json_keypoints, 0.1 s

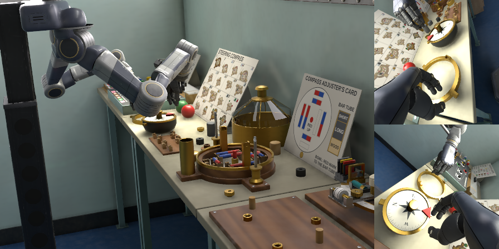R 447 -29 113, 0 0 -100, -12 99 0, 22, tips 15 28 124, 24 65 125, 6 65 125, -10 40 66, -22 39 59. L 351 240 43, 0 -1 -100, -55 83 -1, 22, tips 15 -28 125, 24 -65 125, 6 -66 125, -10 -40 66, -22 -39 59. Base. Camera -78 -2046 588, 26 93 -26, 96 -29 -6
{"right": {"points": [447.0, -28.9, 233.5, 449.6, -49.7, 113.4, 444.7, -7.7, 113.5], "thumb": [14.6, 28.0, 124.3], "index": [23.9, 65.0, 125.2], "middle": [6.1, 65.3, 125.5], "ring": [-9.7, 40.4, 66.2], "little": [-21.7, 39.5, 59.2]}, "left": {"points": [350.7, 240.9, 163.4, 339.3, 257.8, 43.3, 362.5, 222.6, 43.6], "thumb": [15.0, -28.3, 124.5], "index": [24.1, -65.1, 125.4], "middle": [5.9, -65.8, 125.2], "ring": [-9.9, -39.8, 65.9], "little": [-21.7, -39.4, 59.4]}, "base": [0.0, 0.0, 0.000]}

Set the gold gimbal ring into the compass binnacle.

{"right": {"points": [443.1, 25.1, 217.2, 449.1, 4.8, 97.2, 437.0, 45.5, 97.2], "thumb": [14.7, 27.9, 124.3], "index": [23.8, 65.1, 125.2], "middle": [6.1, 65.9, 125.5], "ring": [-9.7, 40.4, 66.3], "little": [-21.6, 39.5, 59.3]}, "left": {"points": [350.7, 240.8, 163.4, 339.3, 257.7, 43.3, 362.6, 222.5, 43.5], "thumb": [15.1, -28.2, 124.5], "index": [24.0, -65.2, 125.3], "middle": [5.9, -65.9, 125.2], "ring": [-10.0, -40.1, 65.3], "little": [-21.2, -39.0, 59.4]}, "base": [0.0, -0.1, 0.000]}
